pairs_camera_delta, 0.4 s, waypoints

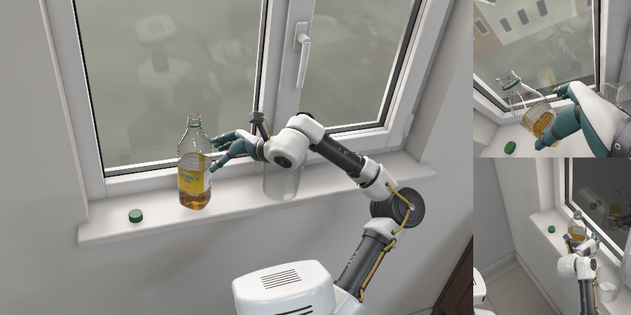R -56 -8 1051, -85 42 31, 1 -59 81, 96, tips 15 -12 123, 21 106 124, 4 106 125, -13 107 122, -28 104 102. Camera 771, 5 -81 -58

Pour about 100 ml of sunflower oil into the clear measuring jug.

position x=-51 y=+26 z=+20 rotation rx=-0.2 ry=-1.2 rz=-1.0
